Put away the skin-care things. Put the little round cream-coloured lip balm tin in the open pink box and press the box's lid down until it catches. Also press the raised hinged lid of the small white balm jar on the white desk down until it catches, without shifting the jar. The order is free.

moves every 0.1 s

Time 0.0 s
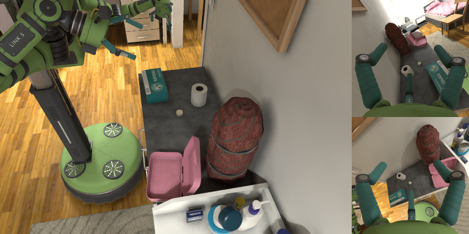C549 R471601404586550509513494401102e375605358 L485647531508507401400496491102e414664581

R500500500500500500460
R508504504500500501460
R520511509501501503460
R534521516502502506468
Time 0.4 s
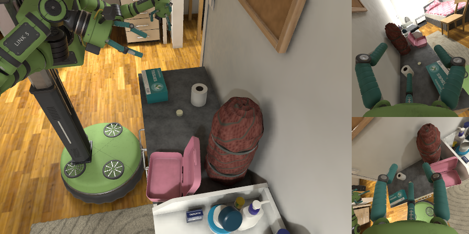C549 R474602405585551508513495401056e378604358 L484647531508507401400496491102e414664581

R545530522503504509500
R546540528504504511500
R540550531505505512500
R528558532505505512500
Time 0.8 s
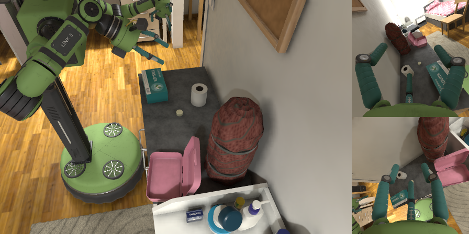C549 R487613413580560507510499400055e405605355 L485647531508507401400496491102e414664581

R517562533505506512500
R509564534504506512500e563552519
R506566534504505512500e551547524
R506566535503505512500e543543525
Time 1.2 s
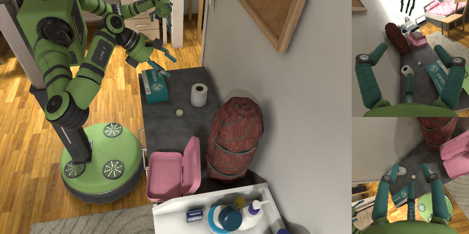C549 R492637425570572506502506400055e428622361 L485647531508507401400496491102e414664581

R506567535504505512500e537543528
R506567534504505512500e531543529
R505567534504505513500
R505566534504505513500
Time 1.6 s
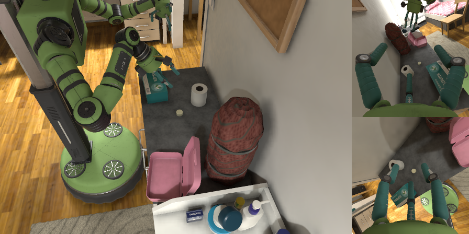C549 R494659437559581505495510401055e439637370 L485647531508507401400496491102e414664581

R505566534504505512500
R506566534504505512500
R506566534504504512500
R506566534504504512500
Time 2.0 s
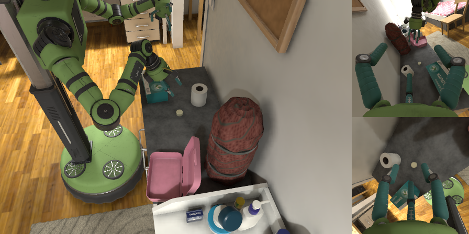C549 R496681448547588506488513402055e444649381 L485647531508507401400496491102e414665581

R506566534505505512500
R506567531504505512500
R507567526504504510500
R507563518503503508500
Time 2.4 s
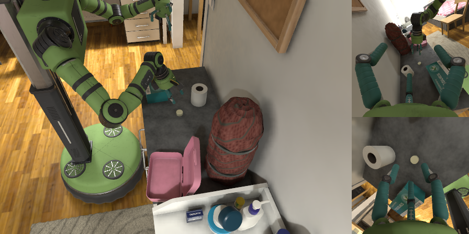C549 R499703458536593507481515403055e446659391 L485647531508507401400496491102e414665581

R507557510503502505500
R507545505502501503500
R505533501501501502500
R504521500
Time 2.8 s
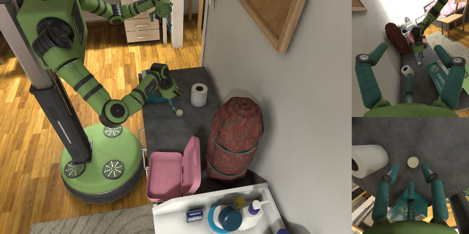C549 R500718460532595509478516404055e444664396 L485647531508507401400496491102e414664581

R502512500
R501506500
R501503500
hold
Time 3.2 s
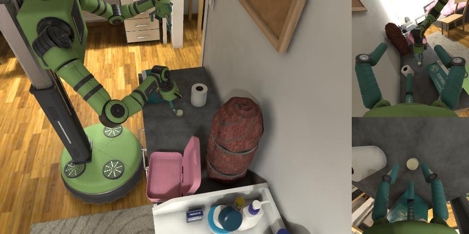C549 R501720460532595509478516404055e444665397 L485647531508507401400496491102e414665581

hold
R500500500
hold
R500502500
R502510500
R504518500500500500492
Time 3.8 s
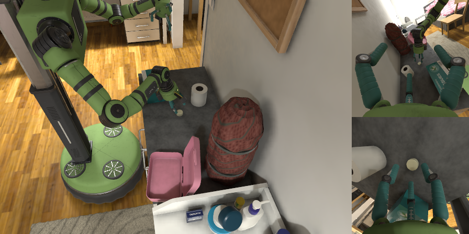C549 R501721460532594509478516404055e444665397 L485647531508507401400496491102e414665581

R504524501
R504525500
R503522500
R503517500
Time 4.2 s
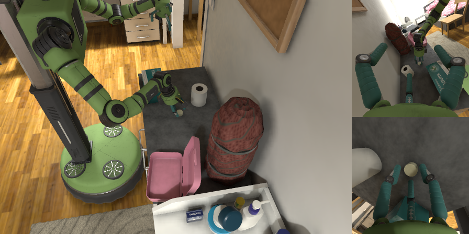C549 R502729460531595509478516404047e443667399 L485647531508507401400496491102e414665581

R501510501
hold
hold
R500501500500500500479
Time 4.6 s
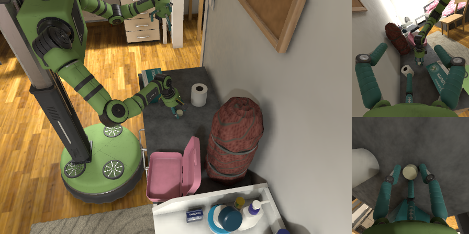C549 R503731460532595509478516404047e443668400 L485647531508507401400496491102e414665581

hold
hold
hold
R500497499
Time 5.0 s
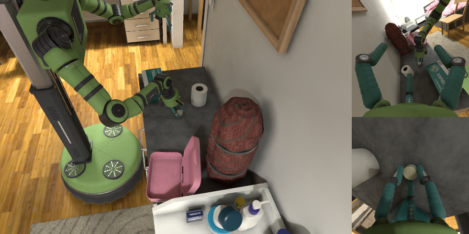C549 R503731460532594509478516404034e443668400 L485647531508507401400496491102e414665581

R500487499
R500475497e501494494
R501466494
R500465491
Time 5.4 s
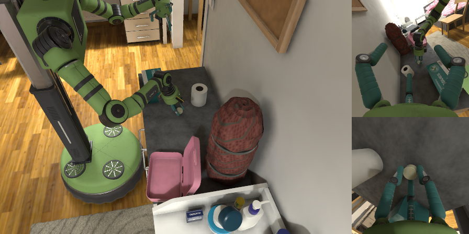C549 R503727460532594509478516404034e443667398 L485647531508507401400496491102e414664581

R501471490
R500478492
R500487495
hold
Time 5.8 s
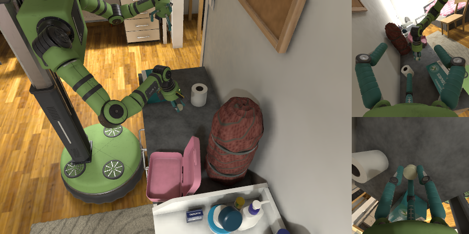C549 R503717457532594509478516404034e444663395 L485647531508507401400496491102e414664581

R500498499
hold
hold
R498499486500501500500
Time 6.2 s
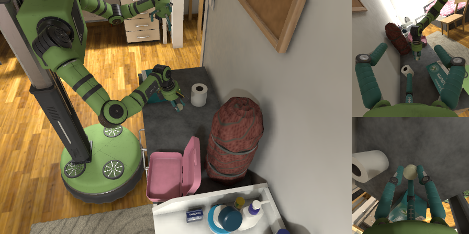C549 R503716456531595509478516404034e444663394 L485647531508507401400496491102e414664580

R494499471500502500500
R490498453500503500500
R487498442501504500500
R486497435501504500500
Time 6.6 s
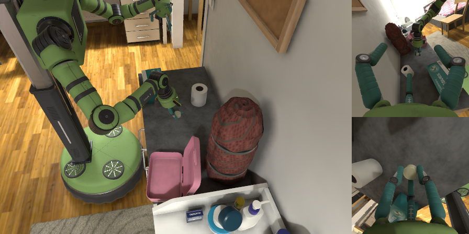C549 R500716441532594508475517405034e439660384 L485647531508507401400496491102e414664580

R486497432500505500500
R486496432500505501500
R485496431500505501500
R486496431500505500500
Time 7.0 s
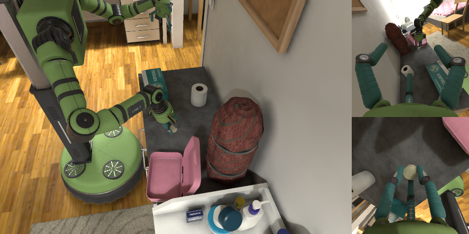C549 R495715419532595506469517406034e429648369 L485647531508507401400496491102e414664581

R485497431500504500500
R486496431500505500500
R485496431499505500500
R486497431499505500500
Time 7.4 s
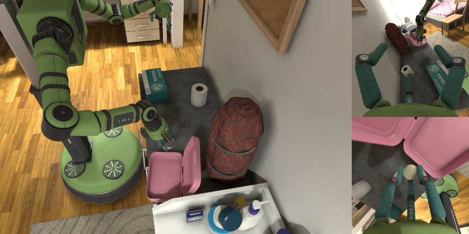C549 R491714396532595505464517408034e420632360 L485647531508507401400496491102e414664580

R486500434499505500500
R488512445
R491524459500503500500
R495535476
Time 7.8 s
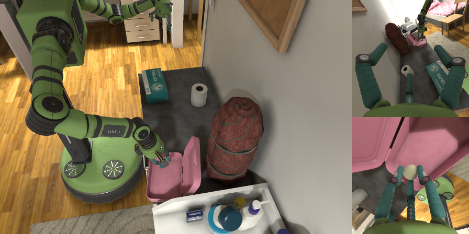C549 R487718379532595503461516410034e416622357 L485647531508507401400496491102e414664581

R498539488
R499535497
R500527499499500500513
R499516500
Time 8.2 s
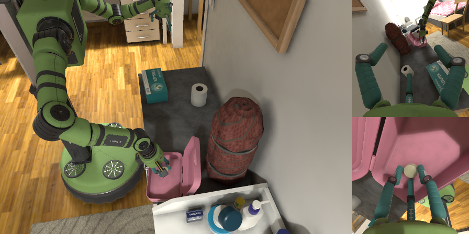C549 R487729377532595503460516410046e417630358 L485647530508507401400496491102e414664581

R500508500
R500503500500500500500
hold
R500500500
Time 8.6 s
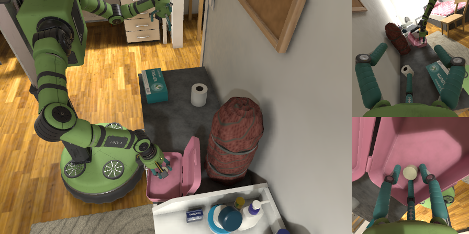C549 R487730377532595503460516410047e417632359 L485647531508507401400496491102e414664581

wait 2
R501485500
R503469498500501500460
R510451493500502499500
R517441489500503499500
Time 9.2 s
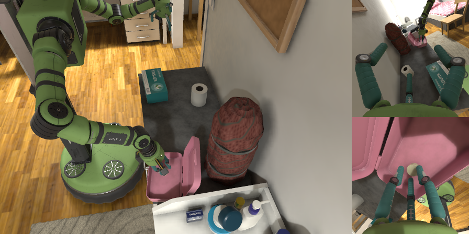C549 R488722376533595502459516410021e417626358 L485647531508507401400496491102e414664581

R525436484500504498500
R529435482500505498500
R531436481501506498500
R532436480500506498500
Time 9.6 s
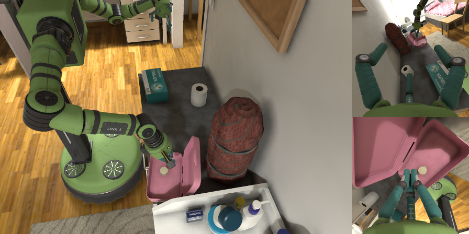C549 R495704371535594501456517412004e416616357 L485647531508507401400496491102e414664581

R537440481500506498500
R543446482500505498500
R554462486500504499500
R562479490500504499500
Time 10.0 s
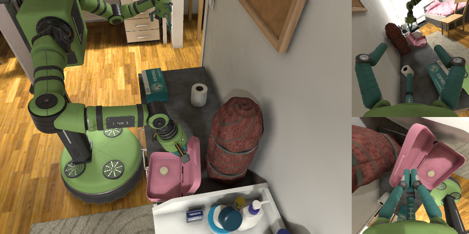C549 R510683365537593498451518415004e420623358 L484647531508507401400496491102e414664581

R562500496
R555516500500502500500
R536531502
R517539502
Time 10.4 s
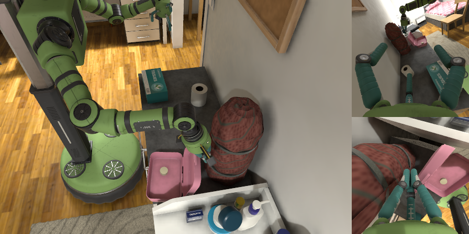C549 R527684363537593499448519417004e438638370 L485647530508507401400496491102e414664581

R502539500
R493533499
R486518499
R480503500
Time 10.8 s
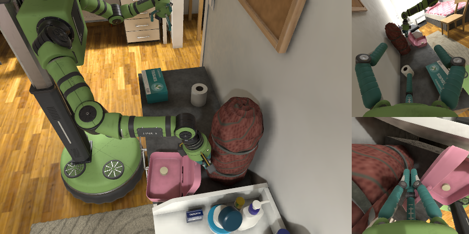C549 R528696364537593498448519416004e437642371 L485647531508507401400496491102e414664581

R475492500
R471489501
R470490501500501500500
R470491501
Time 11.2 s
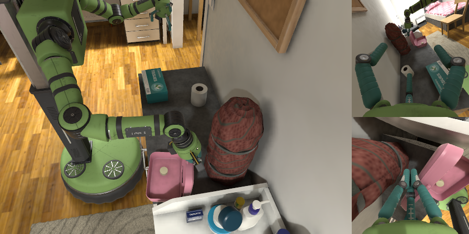C549 R519693364538593497448519417004e428637364 L485647531508507401400496491102e414664580

R470493502501504500500
R469495503502507501500
R469497505503511501500
R470500505503515501500
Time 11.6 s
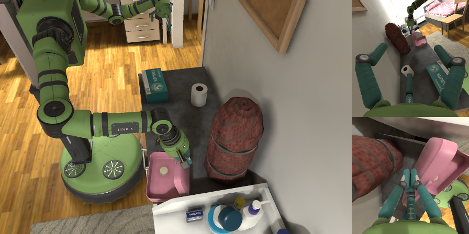C549 R509691364537593496442520421004e419626358 L485647531508507401400496492102e414664580

R471503506503518501500
R472505506503519501500
R473507506504520501500
R473508506504520501500
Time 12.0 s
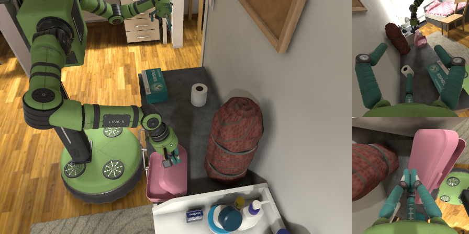C549 R500693366535593491427521435004e416614357 L485647531508507401400496491102e414664580

R474510506504520501500
R475512506503521501500
R476515505503521501500
R476518505503520501500
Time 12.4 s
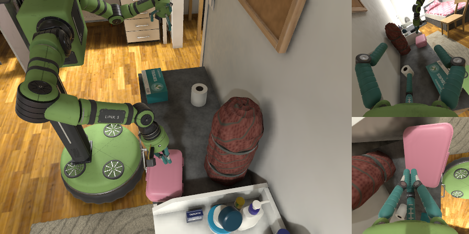C549 R491696368532594487414523455004e415609357 L485647531508507401400496491102e414664580

R472524505503516501500
R469530506502511501500
R472534505
R479534503
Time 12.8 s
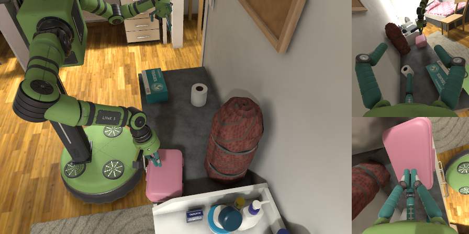C549 R482705370529594484408523469004e415608357 L485647531508507401400496491102e414664581

R488531502
R494525501
R498516500
R499508500
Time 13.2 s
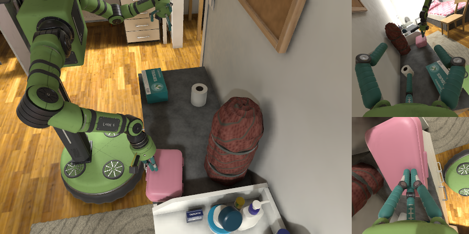C549 R479714370529594484408523469004e415614357 L485647531508507401400496491102e414664581

hold
hold
hold
R503490497500500500500
R506475494499500499500
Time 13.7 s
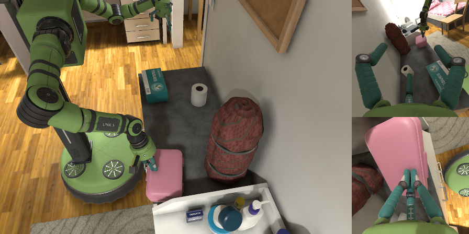C549 R479714370529594484408523469004e415614357 L485647531508507401400496491102e414664580

R515458487497500497500
R522449480495500495500
R531451471493499494500
R539459463492499493500e497496500
